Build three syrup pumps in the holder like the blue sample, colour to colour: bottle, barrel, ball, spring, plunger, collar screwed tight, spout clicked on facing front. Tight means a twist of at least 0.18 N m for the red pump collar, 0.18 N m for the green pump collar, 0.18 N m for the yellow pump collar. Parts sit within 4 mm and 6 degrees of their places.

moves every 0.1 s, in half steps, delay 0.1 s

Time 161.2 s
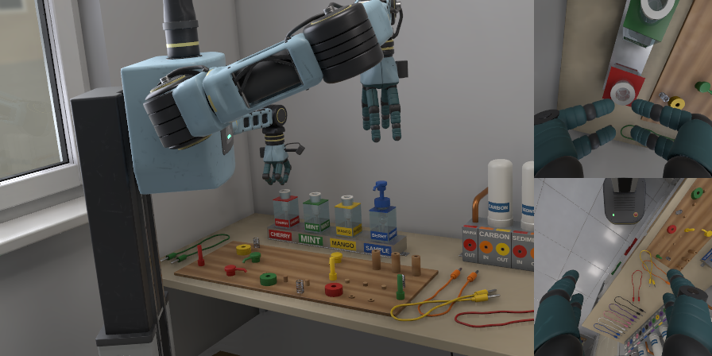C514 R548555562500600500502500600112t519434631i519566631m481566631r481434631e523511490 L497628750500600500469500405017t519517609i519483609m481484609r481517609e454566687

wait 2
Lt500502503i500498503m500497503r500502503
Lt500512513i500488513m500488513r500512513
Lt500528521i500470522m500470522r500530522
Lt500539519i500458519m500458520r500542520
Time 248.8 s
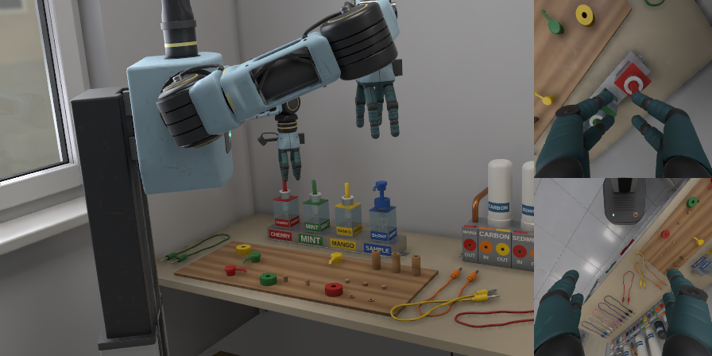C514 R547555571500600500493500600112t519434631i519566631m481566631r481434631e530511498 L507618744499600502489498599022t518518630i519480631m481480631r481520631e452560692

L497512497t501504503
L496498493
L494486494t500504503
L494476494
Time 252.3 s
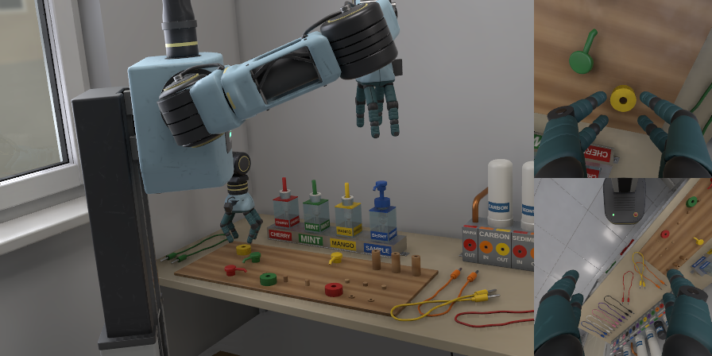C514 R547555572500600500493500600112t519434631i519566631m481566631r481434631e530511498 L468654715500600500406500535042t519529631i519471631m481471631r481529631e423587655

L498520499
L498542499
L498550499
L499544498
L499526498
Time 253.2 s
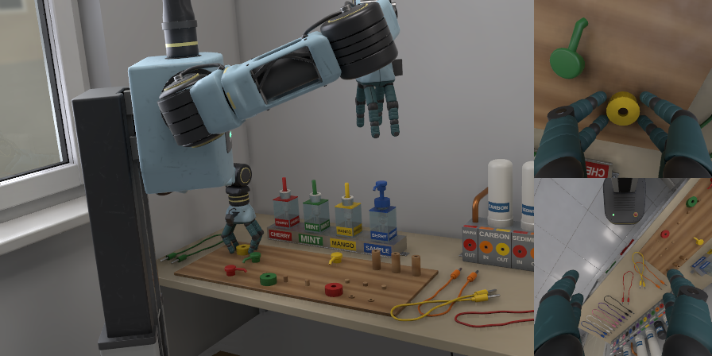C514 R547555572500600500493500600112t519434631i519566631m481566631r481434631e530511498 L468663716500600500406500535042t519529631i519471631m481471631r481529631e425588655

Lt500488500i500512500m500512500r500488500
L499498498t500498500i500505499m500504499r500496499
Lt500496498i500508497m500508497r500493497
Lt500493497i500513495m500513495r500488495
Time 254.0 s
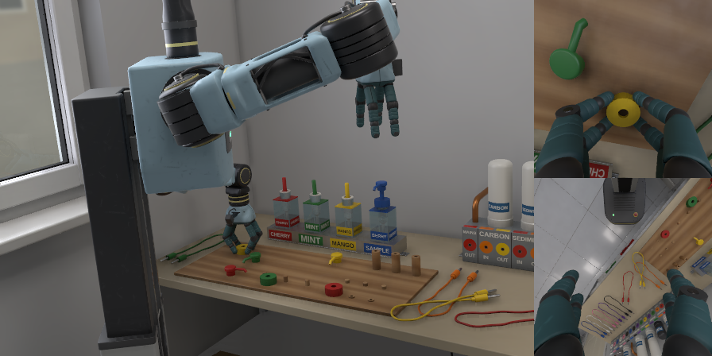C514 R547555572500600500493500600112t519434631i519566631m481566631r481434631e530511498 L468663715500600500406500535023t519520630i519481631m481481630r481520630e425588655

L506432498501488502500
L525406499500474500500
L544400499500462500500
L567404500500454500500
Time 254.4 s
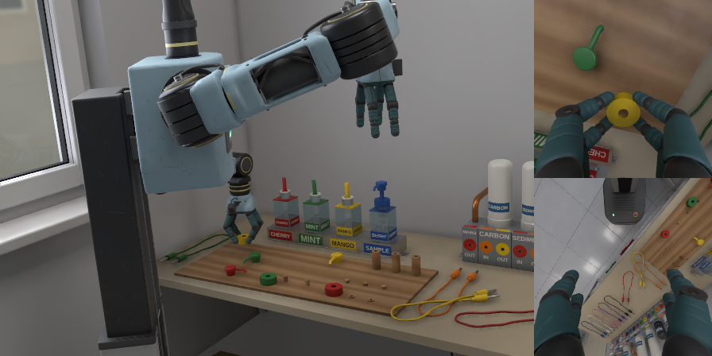C514 R547555572500600500493500600112t519434631i519566631m481566631r481434631e530511498 L470653715500600500404500528023t519520630i519481631m481481630r481520630e424587655

L582408500500448500500
L592414501500448500500
L597420502500446500500
L601426501500448500500
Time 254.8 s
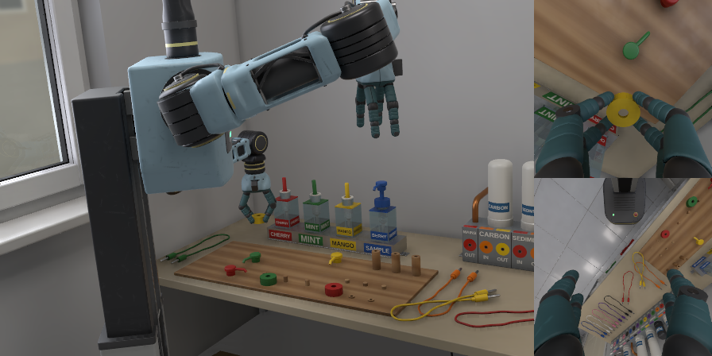C514 R547555572500600500493500600112t519434631i519566631m481566631r481434631e530511498 L483639716500600500400500500023t519520630i519481631m481481630r481520630e430589659

L601430501500446500500
L604432500500448500500
L605434501500448500500
L607436501500448500500
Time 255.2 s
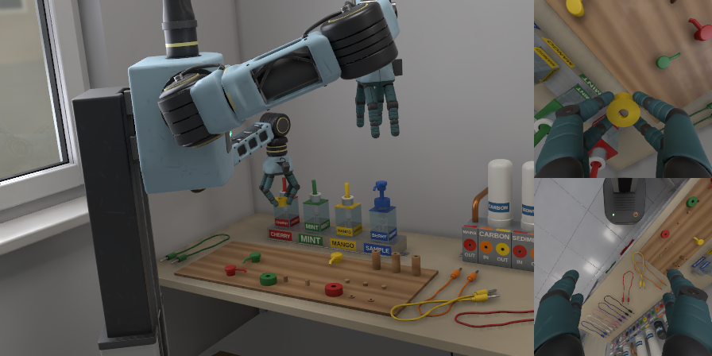C514 R547555572500600500493500600112t519434631i519566631m481566631r481434631e530511498 L500628716499600500404499471023t519520630i519481631m481481630r481520630e444590664

L609440500500448500500
L611442500501448498500
L611444500501448498500
L611448500501446498500
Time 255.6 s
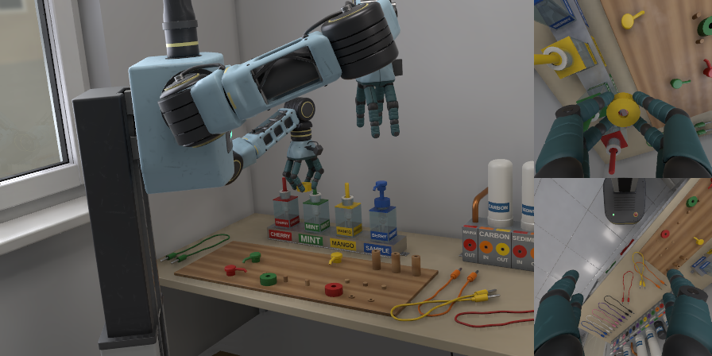C514 R547555572500600500493500600112t519434631i519566631m481566631r481434631e530511498 L518619717499600500417499445023t519520630i519481631m481481630r481520630e461589669

L613452499502446499500
L615460500502448499500
L613472499502450499500
L589500498501460498500
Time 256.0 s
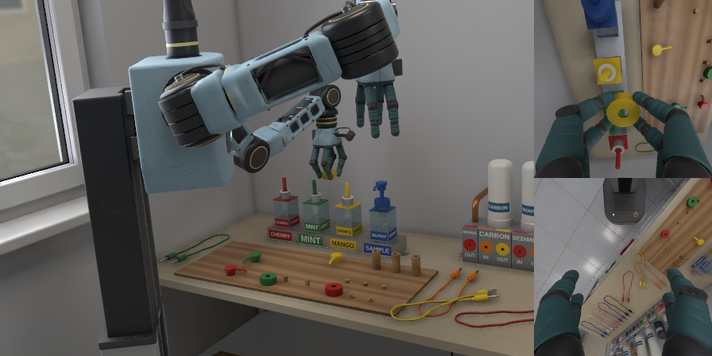C514 R547555572500600500493500600112t519434631i519566631m481566631r481434631e530511498 L537612717499600500437499422023t519520630i519481631m481481630r481520630e478583672

L560524496501464498500
L529528498501440498500
L510518497501408498500
L501506498502380499500
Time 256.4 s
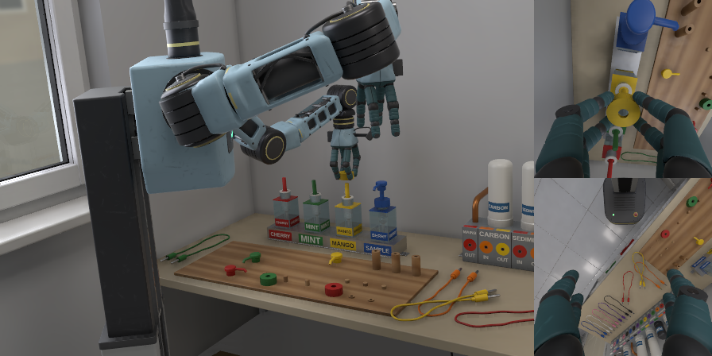C514 R547555572500600500493500600112t519434631i519566631m481566631r481434631e530511498 L547614717499600499461499408023t519520630i519481631m481481630r481520630e489578670

L499502496502368499500
L499500496502364501500
L499500496500362500500
L499498496500360500500
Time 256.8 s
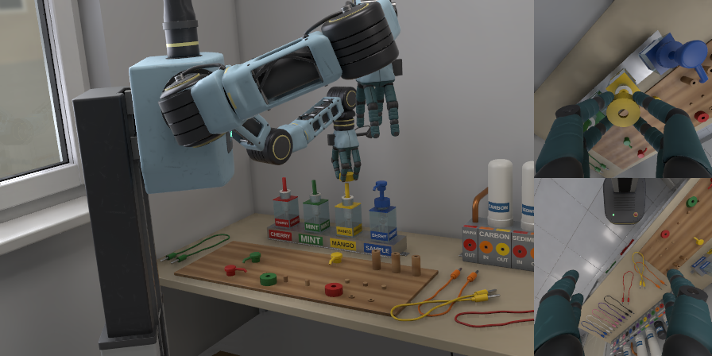C514 R547555572500600500493500600112t519434631i519566631m481566631r481434631e530511498 L547615717500600500531500405023t519520630i519481631m481481630r481520630e493579666

L497498497500360500500e526496475
L497498497501360502500
L497498497501368502500
L499498496501404502500
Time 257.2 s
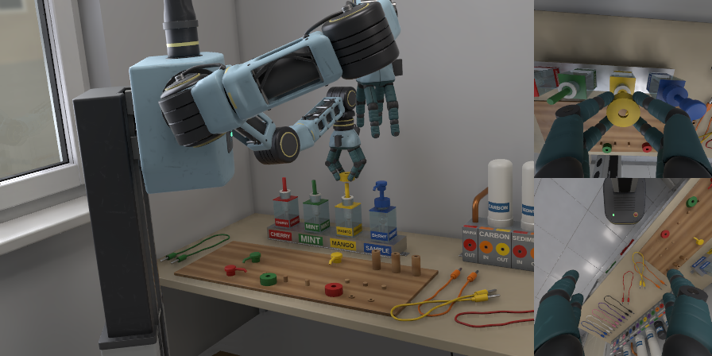C514 R547555572500600500493500600112t519434631i519566631m481566631r481434631e530511498 L547615717501600499589499454023t519520630i519481631m481481630r481520630e497579661

hold
hold
hold
hold
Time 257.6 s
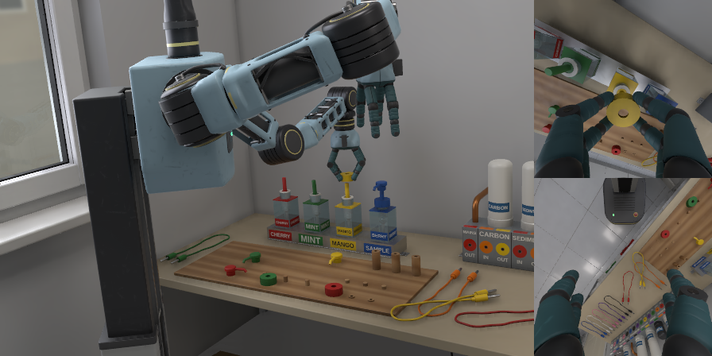C514 R547555572500600500493500600112t519434631i519566631m481566631r481434631e530511498 L547615717500600499599500485023t519520630i519481631m481481630r481520630e500578659

hold
L494510495502500499500
L492520494
L492528494
L494528495
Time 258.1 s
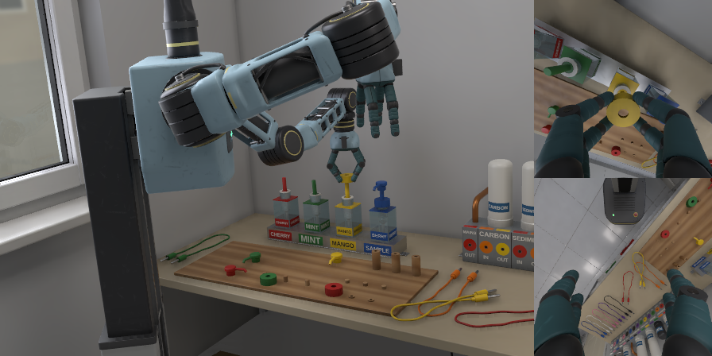C514 R547555572500600500493500600112t519434631i519566631m481566631r481434631e530511498 L546617717500600500599500485023t519520630i519481631m481481630r481520630e499579658

L497524497
L499520496
L499512496
hold
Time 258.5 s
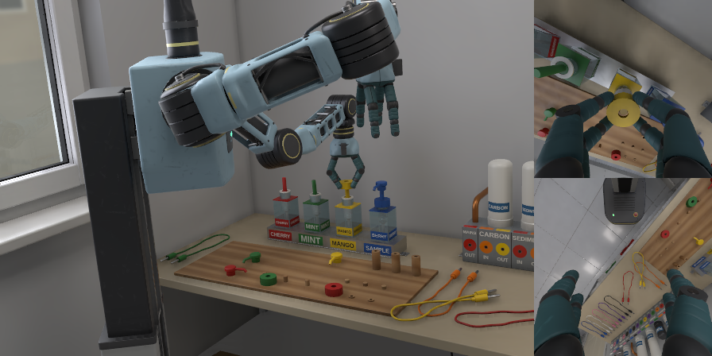C514 R547555572500600500493500600112t519434631i519566631m481566631r481434631e530511498 L546621717500600500599500485023t519520630i519481631m481481630r481520630e498580658

hold
hold
hold
L498514499500484500500
L496530501500468500500
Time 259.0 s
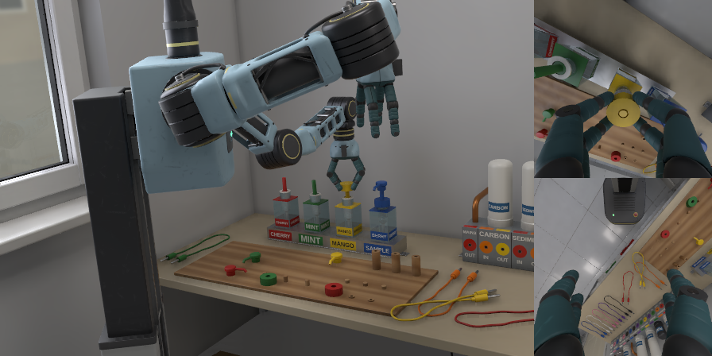C514 R547555572500600500493500600112t519434631i519566631m481566631r481434631e530511498 L546622716500600500599500485023t519520630i519481631m481481630r481520630e498580658

L496536501500456500500
L498532499500452500500
L498524499502450499500
L497518497500460500500
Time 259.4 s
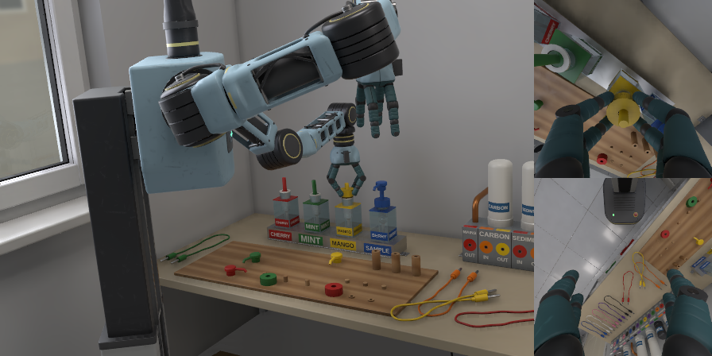C514 R547555572500600500493500600112t519434631i519566631m481566631r481434631e530511498 L546627717500600500600500505023t519520630i519481631m481481630r481520630e499580657

L497510497502508499500
L497504497500564500500
L498502499500608500500
L498500499500630500500
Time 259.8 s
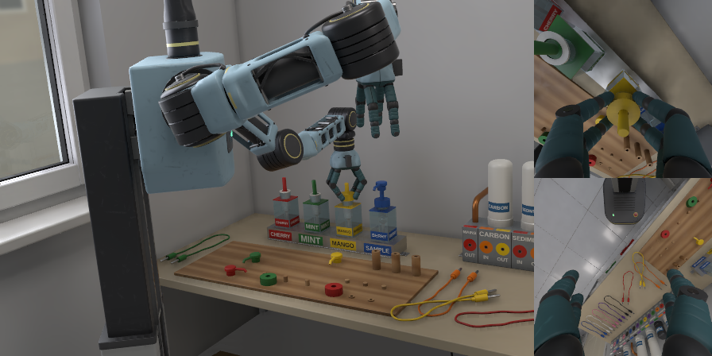C514 R547555572500600500493500600112t519434631i519566631m481566631r481434631e530511498 L546630717500600500600500508022t519519630i519481631m481481630r481520630e499581656

L498500499500636500500
L497500497500638500500
L498500499499638498500
L497500497499640498500
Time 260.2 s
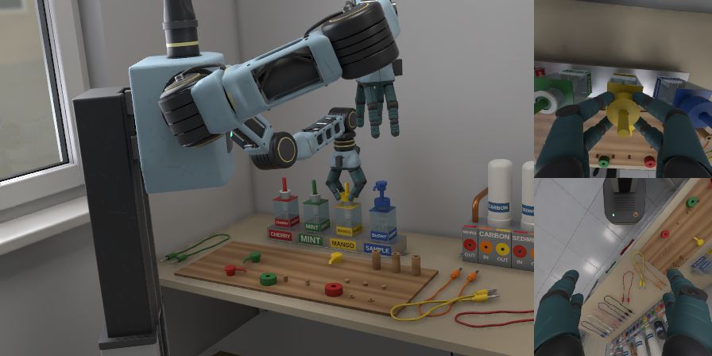C514 R547555572500600500493500600112t519434631i519566631m481566631r481434631e530511498 L546630717500600500580500439022t519519630i519481630m481481630r481520630e495582660

L498500499499640498500
L497500497500638500500
L497500497500638500500
L495500497500638500500t499494498i501510497m501511497r501489497
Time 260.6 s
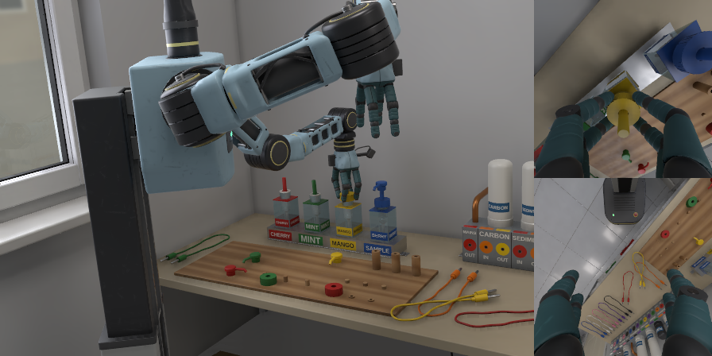C514 R547555572500600500493500600112t519434631i519566631m481566631r481434631e530511498 L546630717500600500515500401022t519519630i519481630m481481630r481520630e491582664

L496500499498638501500i501510497m501511497r501489497
L498500499498640501500i501510497m501511497r501489497
L498500499498640501500i501510497m501511496r501489497
L496500499498638499500i501510497m501511496r501489497
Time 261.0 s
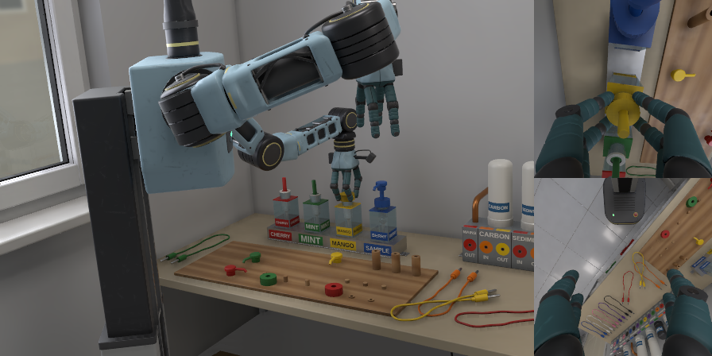C514 R547555572500600500493500600112t519434631i519566631m481566631r481434631e530511498 L546630717500600500442500419022t519519630i519481631m481481631r481520630e487581668

L495500497498638499500i501510497m501511496r501489497
L495500497498638501500i501510497m501511496r501489497
L497500497500638500500i501510496m501511496r501489496
L498500499500638500500i501510496m501511496r501489496
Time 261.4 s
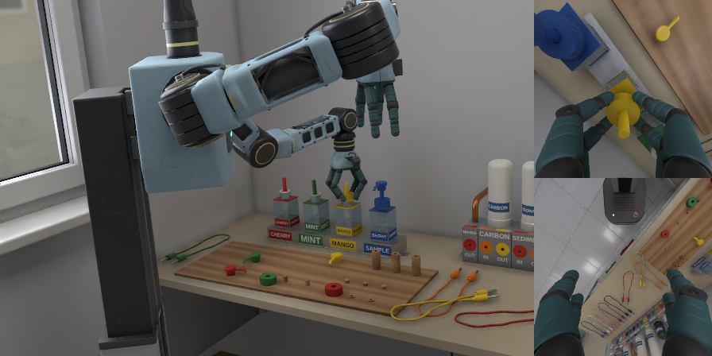C514 R547555572500600500493500600112t519434631i519566631m481566631r481434631e530511498 L546630717500600500402500482022t519519630i519481631m481481630r481520631e483579672

L498500499500638500500i501510496m501511496r501489496
L498500499498640501500i501510497m501511496r501489496
L496500499498640501500i501510497m501511496r501489496
L496500499498638501500i501510497m501511496r501489496
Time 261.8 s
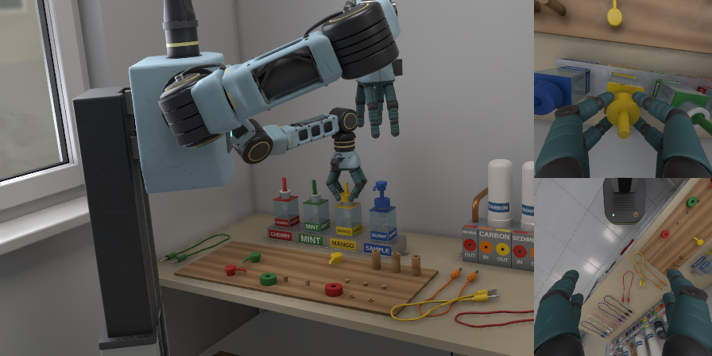C514 R547555572500600500493500600112t519434631i519566631m481566631r481434631e530511498 L546630717500600500417499556022t519519630i519481630m481481630r481519630e481577676

L496500499499638498500i501510497m501511497r501489497
L497500497499638498500i501510497m501511497r501489497
L497500497499640498500i501510497m501511497r501489497
L498500499500632500500i501510497m501512496r501489496
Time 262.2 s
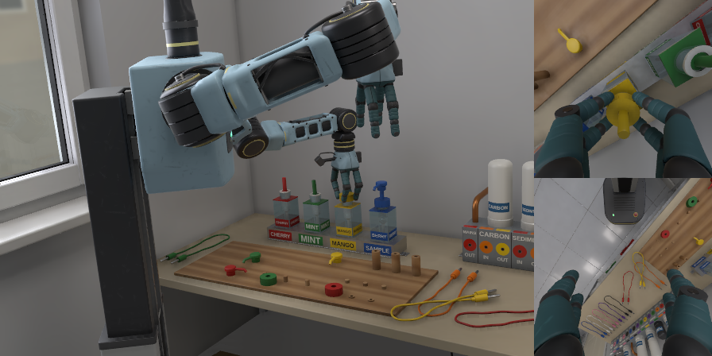C514 R547555572500600500493500600112t519434631i519566631m481566631r481434631e530511498 L546630717500600500479500598022t519519630i519481630m481481630r481519630e479574680

L498500499500596500500i501510497m501512496r501489496
L498500499500554500500i501510497m501512496r501489496
Li501510497m501512496r501489497
Li501510497m501511496r501489497
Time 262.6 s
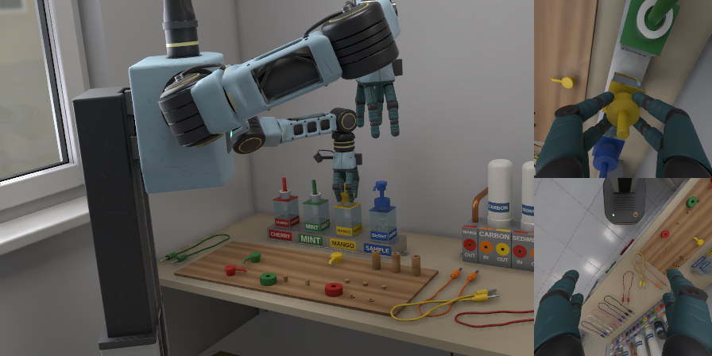C514 R547555572500600500493500600112t519434631i519566631m481566631r481434631e530511498 L546630717500600500537500593022t519519630i519481630m481481630r481519630e477572682

Li501510497m501511496r501489497
Li501510497m501511497r501489497
L498500499500516500500i501510497m501511497r501489497
L498500499500542500500i501510497m501511497r501489497
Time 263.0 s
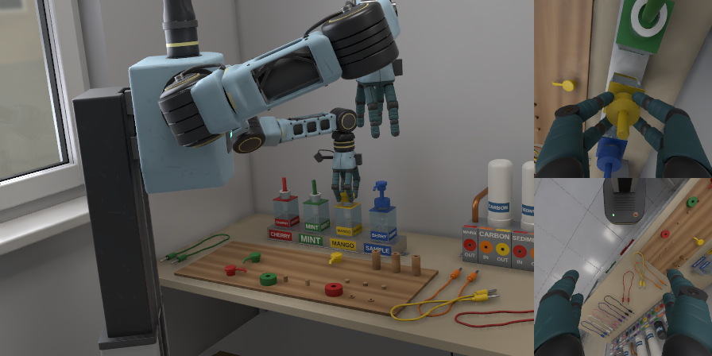C514 R547555572500600500493500600112t519434631i519566631m481566631r481434631e530511498 L546630717500600500540500592022t519519630i519481630m481481630r481520630e477572682

L498500499500568500500i501510497m501512496r501489496
L498500499500584500500i501510497m501512496r501489496
L498500499500576500500i501510497m501512496r501489497
L498500499500550500500i501510497m501512496r501489497
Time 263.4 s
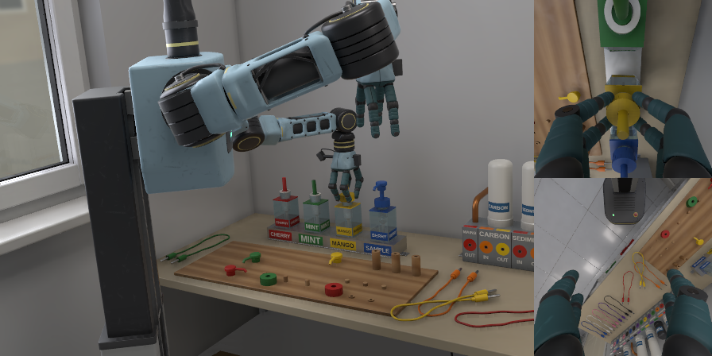C514 R547555572500600500493500600112t519434631i519566631m481566631r481434631e530511498 L546630717500600500565500576022t519519630i519481630m481481630r481519630e477570683

Li501510497m501512496r501489497
Li501510497m501512496r501489497
Li501510497m501512496r501489497
Li501510497m501512496r501489497
